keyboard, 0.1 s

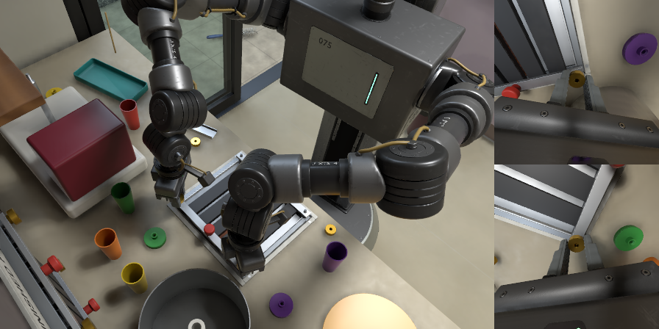R -137 835 491, 0 100 0, -20 0 -98, 24. L 17 835 329, -2 100 -3, 29 -2 -96, 24. Base. Camera 886, 3 82 58, 100 -3 0

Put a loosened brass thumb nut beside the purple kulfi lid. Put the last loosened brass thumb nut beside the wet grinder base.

R> r1 s1 q11 x6 L> r1 s1 q11 x6
